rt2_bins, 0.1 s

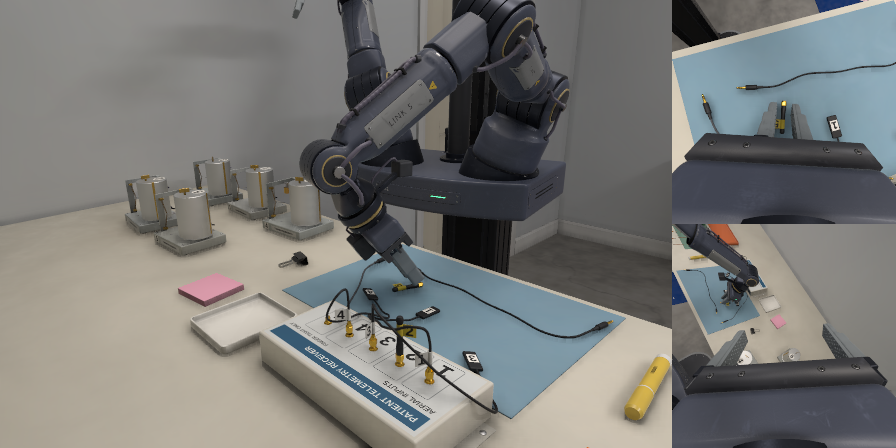R 388 -205 471, 68 43 -59, 71 -58 40, 110. L 484 181 29, -49 30 -82, 53 85 -1, 20. Camera 1085 553 346, -72 -62 -32, -65 76 -4

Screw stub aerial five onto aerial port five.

0 128 128 128 128 128 128 0 128 127 128 135 139 129 208
